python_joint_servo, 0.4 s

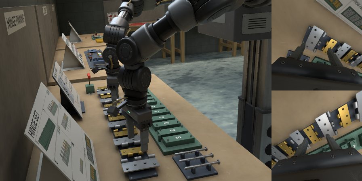R joints 89 -7 -126 64 -61 12 -2, 566 -40 95, 1 -8 -100, -22 -97 7, 62. L joints 91 41 -125 86 -53 5 -26, 539 364 96, 1 -7 -100, 32 -95 7, 75. Torso joints 926. Base. Camera 652 1135 514, -14 -94 -31, -98 17 -6
right.servo_j([1.545, -0.130, -2.204, 1.110, -1.057, 0.215, -0.040])
right.gripper.move(0.062)
left.servo_j([1.584, 0.722, -2.177, 1.508, -0.917, 0.092, -0.448])
left.gripper.move(0.075)
torso.move(0.926)
base.move(0.000, 0.000, 0.000)

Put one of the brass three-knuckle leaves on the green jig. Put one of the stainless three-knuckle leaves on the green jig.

right.servo_j([1.442, -0.185, -2.199, 0.974, -1.062, 0.173, -0.384])
left.servo_j([1.501, 0.697, -2.189, 1.432, -0.842, 0.080, -0.743])
torso.move(0.925)
